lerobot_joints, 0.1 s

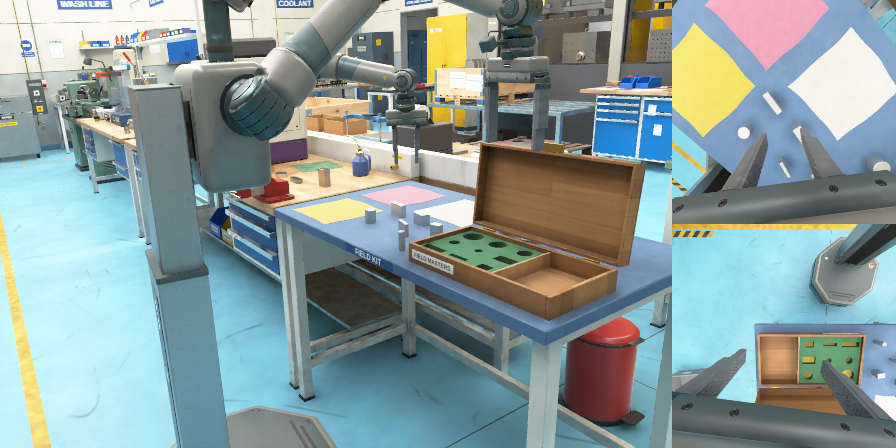R joints 132 -10 119 100 50 68 110, 536 -484 371, 0 0 -100, 0 100 0, 128. L joints 103 31 -111 84 -77 78 -68, 691 204 208, 0 0 -100, 88 -47 0, 56. Torso joints 797. Base. Camera -264 -1387 566, 38 88 -30, 91 -41 -5
{"right_j1.pos": 132.0, "right_j2.pos": -10.3, "right_j3.pos": 119.3, "right_j4.pos": 99.7, "right_j5.pos": 49.6, "right_j6.pos": 68.5, "right_j7.pos": 109.6, "right_grip.pos": 100, "left_j1.pos": 102.7, "left_j2.pos": 30.9, "left_j3.pos": -110.6, "left_j4.pos": 83.6, "left_j5.pos": -77.5, "left_j6.pos": 77.6, "left_j7.pos": -68.4, "left_grip.pos": 44, "t1.pos": 796.8, "forward.pos": 0.0, "left.pos": 0.0, "turn_left.pos": 0.0}

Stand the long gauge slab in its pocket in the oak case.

{"right_j1.pos": 132.0, "right_j2.pos": -10.3, "right_j3.pos": 119.3, "right_j4.pos": 99.7, "right_j5.pos": 49.6, "right_j6.pos": 68.5, "right_j7.pos": 109.6, "right_grip.pos": 100, "left_j1.pos": 101.8, "left_j2.pos": 33.1, "left_j3.pos": -111.9, "left_j4.pos": 84.3, "left_j5.pos": -78.4, "left_j6.pos": 75.9, "left_j7.pos": -58.4, "left_grip.pos": 39, "t1.pos": 796.8, "forward.pos": 0.0, "left.pos": 0.0, "turn_left.pos": 0.0}
